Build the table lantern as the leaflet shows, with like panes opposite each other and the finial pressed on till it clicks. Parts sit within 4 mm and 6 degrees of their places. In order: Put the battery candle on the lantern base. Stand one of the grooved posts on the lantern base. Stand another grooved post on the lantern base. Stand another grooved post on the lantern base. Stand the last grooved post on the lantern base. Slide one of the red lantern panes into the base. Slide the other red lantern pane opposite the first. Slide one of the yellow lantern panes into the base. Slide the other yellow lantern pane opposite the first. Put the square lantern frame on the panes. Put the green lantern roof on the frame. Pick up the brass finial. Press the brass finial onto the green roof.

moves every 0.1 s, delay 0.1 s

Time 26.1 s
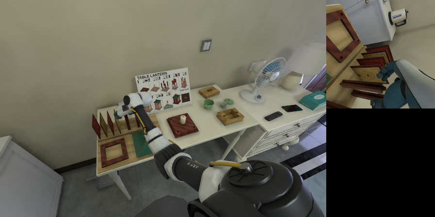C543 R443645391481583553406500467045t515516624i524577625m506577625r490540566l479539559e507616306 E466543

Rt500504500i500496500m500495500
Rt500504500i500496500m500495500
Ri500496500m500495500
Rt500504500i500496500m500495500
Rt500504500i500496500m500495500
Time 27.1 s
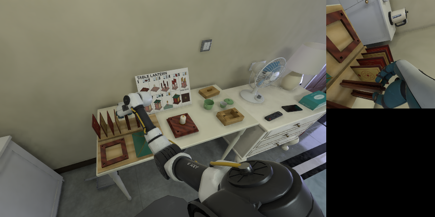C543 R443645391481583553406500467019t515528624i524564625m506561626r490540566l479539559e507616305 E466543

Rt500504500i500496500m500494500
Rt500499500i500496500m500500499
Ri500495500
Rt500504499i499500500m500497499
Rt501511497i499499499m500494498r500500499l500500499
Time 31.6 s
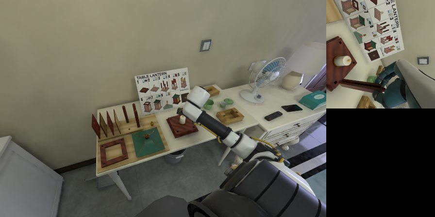C543 R549628393552583520464500593014t515530624i523560625m506558626r490540563l480536558e582607300 E466543

R500520501
R499512498
hold
hold
hold
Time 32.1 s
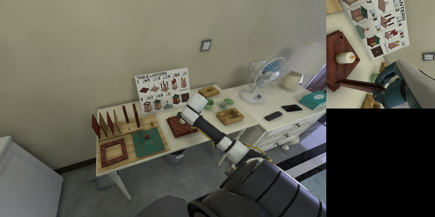C543 R551637394553583518467500594014t515530624i523560625m506558626r490540563l480536558e577613298 E466543

hold
R498498500
R498498501
hold
hold
hold
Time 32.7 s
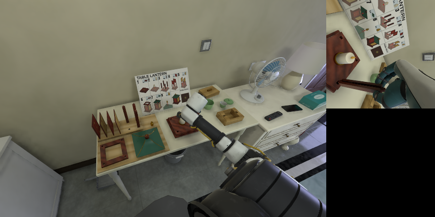C543 R551637395553583518467500594014t515530624i523560625m506558626r490540563l480536558e577613298 E466543

R498499499500499500500
R498499499500497499500
R498499499500496499500
R499499500500496499500
R499499500500496499500
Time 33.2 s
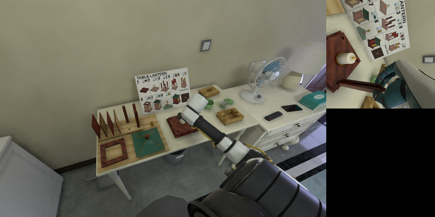C543 R551637395553582520463500593014t515530624i523560625m506558626r490540563l480536558e577613298 E466543

R499499500500497499500
R498500499500497499500
R498501499500497499500
hold
hold
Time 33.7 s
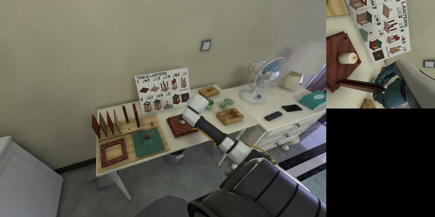C543 R551638395553581523458501591014t515530624i523560625m506558626r490540563l480536558e579612297 E466543

hold
R500499499
R501500499
hold
R500501499
R499504499
R499507499
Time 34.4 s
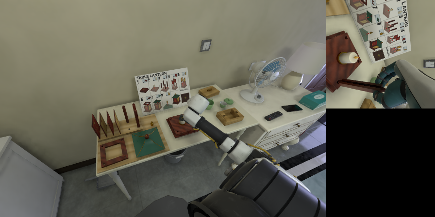C543 R551639395553581524458501591014t515530624i523560625m506558626r490540563l480536558e580612297 E466543

R499508500
R499508500
hold
R499501499
hold
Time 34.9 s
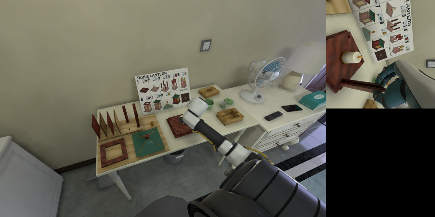C543 R551643395553581524458501591014t515530624i523560625m506558626r490540563l480536558e578614295 E466543

R499499499
hold
Rt500506499i500498500m500497499
Rt499500500i500499500m500499500
Rt500498500i500502500m500502500
Rt500496500i500504500m500504500
Rt500493500i500509500m500512500r500500501l500501500
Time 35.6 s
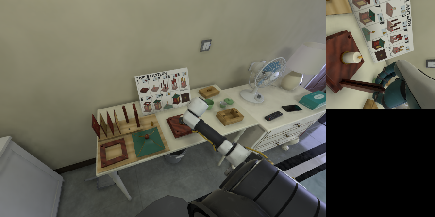C543 R551643395553581524458501591017t515528625i523561625m506560626r490540563l480536558e578614295 E466543

Rt500494500m500511499r500500502l499501500
Rt500498500m500506499l499502501
Rt500501500r500500502
hold
Rl500501501
R499492500
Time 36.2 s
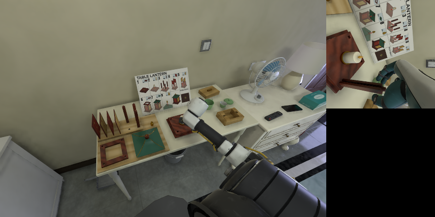C543 R551643395553581523458501591031t515524625i523569625m506570625r490540566l479538559e578614295 E466543

R499481499
R498469499500499500500
R496461500500497500500
R486461501500493500500
R471468502500488500500
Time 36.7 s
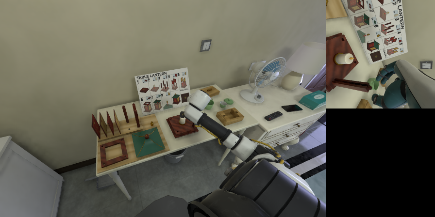C543 R550630395552581525455501589030t515524625i523569625m506570625r490540566l479539560e583608299 E466543

R457478502499484500500
R449485503499482500500
R445488504500481500500
R446491505500481500500
R447494504500481501500
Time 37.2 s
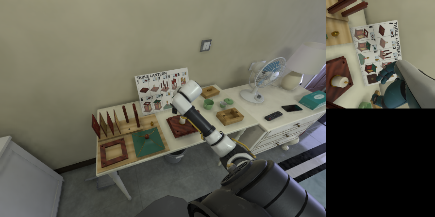C543 R527621397543582539431501573030t515524625i523569625m506570625r490540566l479539560e566615304 E466543

R447495504500480501500
R447496503500480501500
R447497504500480500500
R446498504500480500500
R446499504500480501500
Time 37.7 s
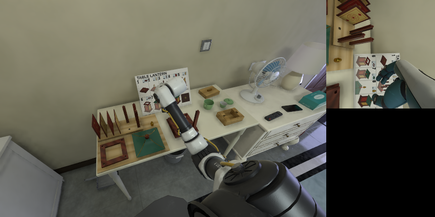C543 R499620400526582550410502544030t515524625i523569625m506570625r490540566l479539560e541621308 E466543

R447500503500480501500
R447501504500480501500
R448501504500481501500
R448502504500481501500
R448504504500480501500
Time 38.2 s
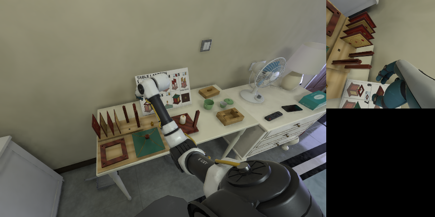C543 R472621403507583556401501511030t515524625i523569625m506570625r490540566l479539560e521617311 E466543

R448506504500480501500
R448509504500480500500
R449512504500481500500
R455517503500483501500
R467524502500487501500
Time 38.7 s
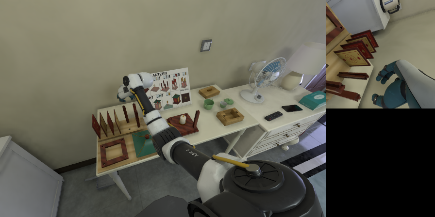C543 R445627406488583554403501477030t515524625i523569625m506570625r490540566l479539560e504605317 E466543

R480530501500492501500
R492533499
R499530498
R501523498
R500514498
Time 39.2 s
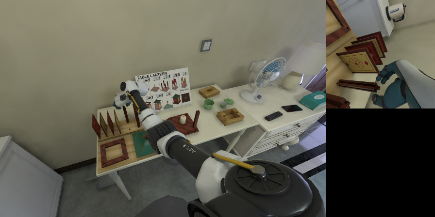C543 R437642406482583552406500467030t515524625i523569625m506570625r490540566l479539560e500599319 E466543

hold
R500500498
hold
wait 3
R501498498500499500500
hold
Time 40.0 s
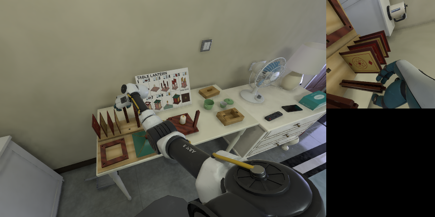C543 R437645406481583553405500467030t515524625i523569625m506570625r490540566l479539560e500599319 E466543

R501497498
hold
R500498498
hold
Rt500506500i500495500m500495500
R500499498
Rt500506500i500495500m500495500
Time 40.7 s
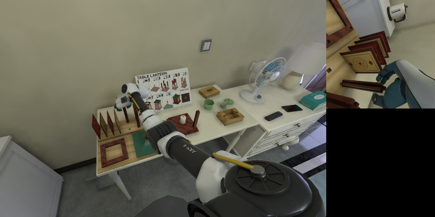C543 R437645406481583552406500467028t515525625i523568625m506569625r490540566l479539560e500599319 E466543

Rt500505500i500495500m500495500
R500498498t500505500i500495500m500495500
Rt500505500i500495500m500495500
Rt500503499i500499500m500499500
Rt501508497i499497498m500498498r500501499l500500499
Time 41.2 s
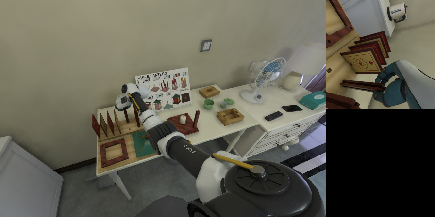C543 R437645406481583552406499467015t515531625i524561626m506561626r490540566l479539560e500599319 E466543

Rt501513495i499495497m500496497r500500497l501500497
Rt501514495i499494497m500494497
Rt501513496i499493498r500500497l501500497
Rr500500498l502498499
hold
